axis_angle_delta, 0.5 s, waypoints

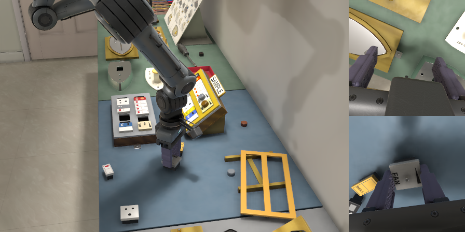R 286 -414 31, 0 0 -100, -65 -76 0, 43. L 292 357 151, 10 14 -99, 14 -98 -12, 94. Base. Camera 80 -1340 789, 19 82 -54, 97 -23 0

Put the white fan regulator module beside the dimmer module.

right position: 0.5 3.0 4.5; rotation: 0.00 -0.01 1.00 13.2; gripper: 3.1
base: 0.0 0.0 0.0
